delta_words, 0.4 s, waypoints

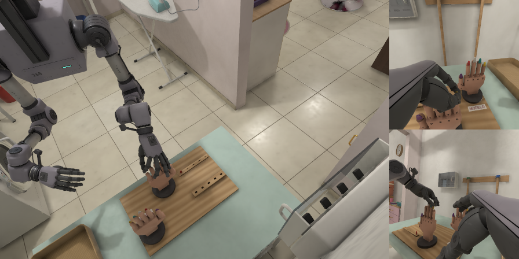R -566 855 444, 76 61 22, 62 -58 -53, 96, tips 15 -12 123, 26 105 124, 5 106 125, -16 106 122, -40 102 103. L -294 854 453, -36 83 -42, -70 6 72, 20, tips 19 -46 121, 21 -58 126, 5 -104 125, -20 -144 97, -44 -122 85. Base. Camera 1082, -9 80 59, 99 11 0

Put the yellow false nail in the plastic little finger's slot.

R right 0 L left 4 down 3 away 2 tipnear 7 ccw 10 tipright 3 close 15t501495498i499506497r500500500l500500500
